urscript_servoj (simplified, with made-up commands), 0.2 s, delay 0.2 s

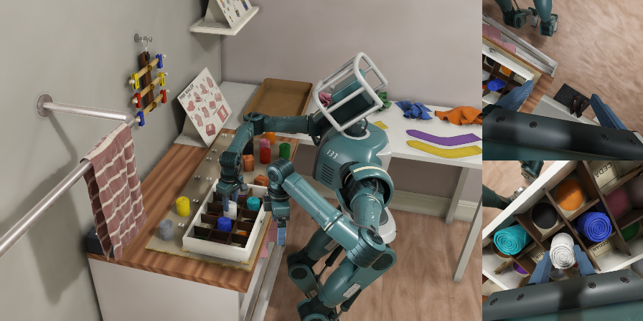R joints 86 18 -88 88 -94 91 -66, 471 -31 103, 0 0 -100, 69 72 0, 41. L joints 112 72 -82 115 -69 113 -132, 351 328 290, -1 -1 -100, 0 100 -1, 110. Torso joints 372. Base. Camera 560 1368 1210, -8 -84 -54, -100 9 0
right: servoj([1.5026, 0.3130, -1.5308, 1.5371, -1.6332, 1.5898, -1.1588])
right: rq_move(159)
left: servoj([1.9584, 1.2555, -1.4230, 2.0034, -1.2107, 1.9807, -2.3064])
left: rq_move(0)
set_torso([0.372])
set_base([0.000, 0.000, 0.0000])

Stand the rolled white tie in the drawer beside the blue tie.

right: servoj([1.4690, 0.3117, -1.5522, 1.5314, -1.6636, 1.5556, -1.1621])
right: rq_move(160)
